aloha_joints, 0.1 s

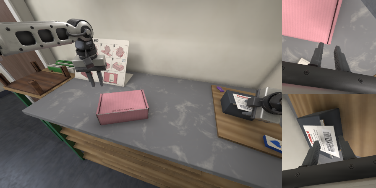R joints 115 118 -116 129 -134 69 -35, 337 -529 892, 53 -40 -75, -60 44 -67, 44. L joints 107 17 -105 64 -72 87 43, 554 98 958, 3 0 -100, 4 100 0, 26. Torso joints 333. Base. Head -11 39. Camera 124 -17 1218, 76 -15 -63, -20 -98 0
[1.868, 0.289, -1.832, 1.113, -1.260, 1.523, 0.748, 0.24, 2.015, 2.059, -2.019, 2.258, -2.341, 1.206, -0.610, 0.40, 0.333, 0.000, 0.000, 0.000, -0.200, 0.680]

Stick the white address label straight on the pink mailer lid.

[1.867, 0.288, -1.832, 1.112, -1.260, 1.523, 0.747, 0.24, 2.016, 2.051, -1.976, 2.256, -2.305, 1.234, -0.629, 0.40, 0.333, 0.000, 0.000, 0.000, -0.198, 0.680]
